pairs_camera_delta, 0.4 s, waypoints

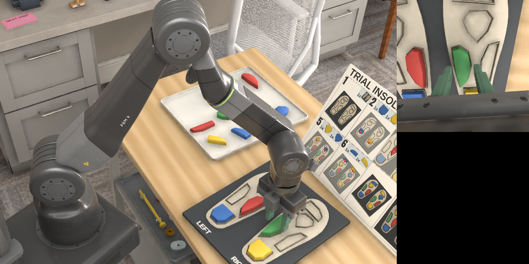R 190 214 1323, -1 74 67, 65 52 -56, 37. Base. Camera 1102, 1 -74 -68

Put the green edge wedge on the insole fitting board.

position x=-15 y=-107 z=+90 rotation rx=+0.1 ry=+17.2 rz=+15.9 | base forward=+0 left=+0 turn_left=+0.0
